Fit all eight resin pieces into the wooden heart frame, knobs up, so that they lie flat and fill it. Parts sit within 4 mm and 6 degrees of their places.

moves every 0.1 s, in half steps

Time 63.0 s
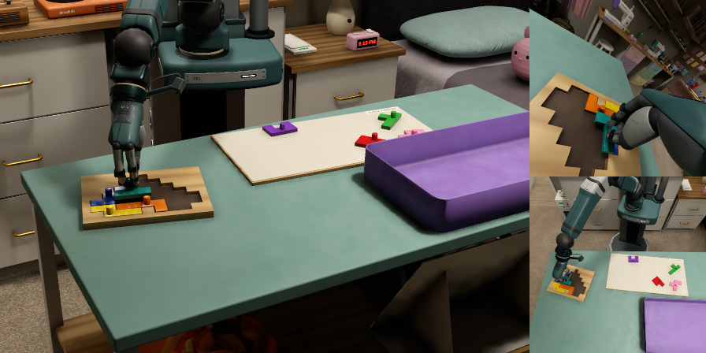C527 R442668575502600498483499401004t515536624i524553625m507557625e454581686

R502508499
R500510500497502499500
R500510500
R500510500
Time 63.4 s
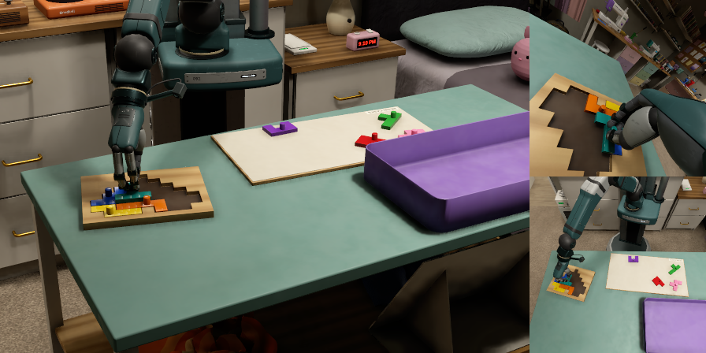C527 R443669575503600495481496402004t515536624i524553625m507557625e454581686

R500510500
R500510500
hold
hold
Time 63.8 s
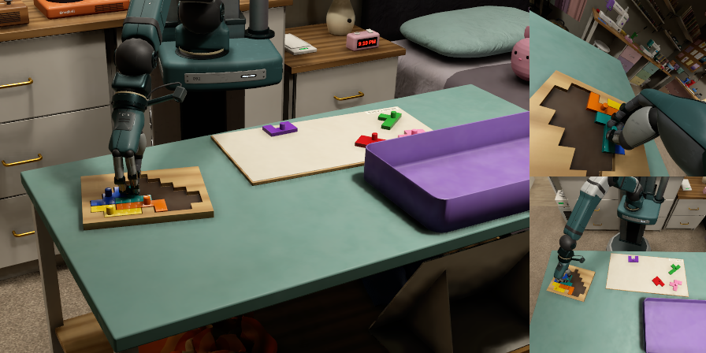C527 R443671575503600495481496402004t515536624i524554625m507557625e453581685

hold
Rt501504499i500498499m500498499
Rt499500500i500499500m500499500
Rt500498500i500502500m500502500
Rt500496500i500504500m500504500
Rt500493500i500510500m500508500
Rt500493500i500510499m500507500
